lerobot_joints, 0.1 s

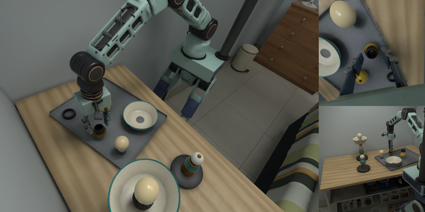R joints 7 55 6 66 -7 59 -78, 662 -49 91, 1 -1 -100, 98 -21 1, 57. Torso joints 327. Camera 859 290 667, -59 -29 -75, -60 78 17
{"j1.pos": 7.4, "j2.pos": 54.9, "j3.pos": 6.2, "j4.pos": 66.1, "j5.pos": -6.7, "j6.pos": 58.8, "j7.pos": -78.1, "grip.pos": 41, "t1.pos": 326.7}

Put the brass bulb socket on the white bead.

{"j1.pos": 7.4, "j2.pos": 56.2, "j3.pos": 6.1, "j4.pos": 66.4, "j5.pos": -6.8, "j6.pos": 57.2, "j7.pos": -78.0, "grip.pos": 41, "t1.pos": 326.7}
